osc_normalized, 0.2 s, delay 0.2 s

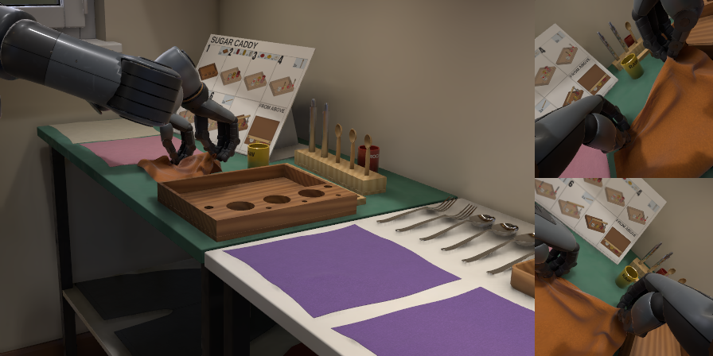R 559 -92 867, 1 0 -100, 99 15 1, 0, tips 19 49 118, 25 61 124, 6 56 124, -13 54 121. L 543 71 817, 1 0 -100, -99 14 -1, 0, tips 18 -48 122, 25 -63 123, 6 -57 125, -13 -56 121. Base. Camera -118 -1432 1264, 50 82 -29, 86 -51 2

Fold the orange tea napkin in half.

[0.000, 0.000, 0.014, 0.000, 0.000, 0.007, 1.00, 0.000, 0.000, 0.000, 0.000, 0.000, 0.000, 0.000, 0.000, 0.000, 0.000, 0.000, 0.000, 0.015, 0.006, 0.064, -0.001, -0.004, -0.016, 1.00, 0.000, 0.000, 0.000, 0.000, 0.000, 0.000, 0.000, 0.000, 0.000, 0.000, 0.000, 0.000, 0.000, 0.000, 0.000]
